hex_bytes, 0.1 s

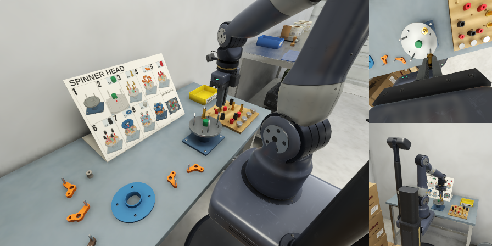R 142 334 579, 0 100 0, 64 0 77, 11. Base. Camera 1314, 2 60 80, 100 -3 0

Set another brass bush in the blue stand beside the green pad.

8057FC8227E3801800FFE800800800
